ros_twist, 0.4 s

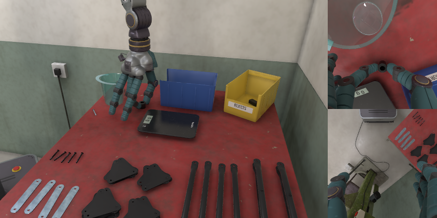R 751 60 417, 0 0 -100, 0 100 0, 202, tips 0 -119 232, 37 116 235, 0 116 235, -37 116 235. L 307 715 32, -1 0 -100, -34 94 1, 23, tips 0 27 231, 37 -141 224, 0 -24 234, -37 -144 223. Camera 1216 255 564, -74 46 -49, 53 85 1

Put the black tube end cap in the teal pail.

right_twist: {linear: {x: 0.000, y: 0.000, z: 0.000}, angular: {x: 0.00, y: 0.00, z: 0.00}}
right_gripper: {position: 0.202}
right_thumb: {thumb_x: 0.000, thumb_y: 0.000, thumb_z: 0.000}
right_index: {index_x: 0.000, index_y: 0.000, index_z: 0.000}
right_middle: {middle_x: 0.000, middle_y: 0.000, middle_z: 0.000}
right_ring: {ring_x: 0.000, ring_y: 0.000, ring_z: 0.000}
left_twist: {linear: {x: -0.003, y: -0.002, z: 0.019}, angular: {x: 0.00, y: 0.00, z: 0.00}}
left_gripper: {position: 0.008}
left_thumb: {thumb_x: 0.000, thumb_y: 0.000, thumb_z: 0.000}
left_index: {index_x: 0.000, index_y: 0.021, index_z: 0.010}
left_middle: {middle_x: 0.000, middle_y: 0.000, middle_z: 0.000}
left_ring: {ring_x: 0.000, ring_y: 0.011, ring_z: 0.007}
